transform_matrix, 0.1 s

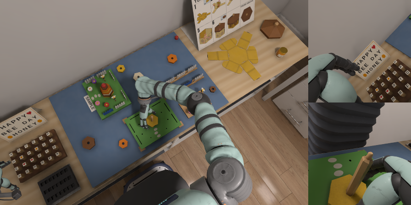R 397 -190 42, -35 -20 -92, -51 86 1, 73, tips 13 -3 105, 20 84 105, 5 81 105. L 418 354 320, 0 0 -100, -100 0 0, 81, tips 13 10 103, 18 -89 104, 3 -89 105. Base. Camera 161 -66 1098, 27 -17 -95, -53 -85 0
right matrix: -0.788 -0.507 -0.348 0.397 -0.468 0.862 -0.196 -0.190 0.399 0.008 -0.917 0.042; gripper: 0.073; thumb: 0.013 -0.003 0.105; index: 0.020 0.084 0.105; middle: 0.005 0.081 0.105
left matrix: 0.000 -1.000 -0.002 0.418 -1.000 0.000 -0.001 0.354 0.001 0.002 -1.000 0.320; gripper: 0.081; thumb: 0.013 0.010 0.103; index: 0.018 -0.089 0.104; middle: 0.003 -0.089 0.105
base: 0.000 0.000 0.000

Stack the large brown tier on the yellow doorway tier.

right matrix: -0.789 -0.507 -0.347 0.397 -0.468 0.862 -0.196 -0.190 0.399 0.008 -0.917 0.064; gripper: 0.072; index: 0.020 0.082 0.105
base: 0.000 0.000 0.001
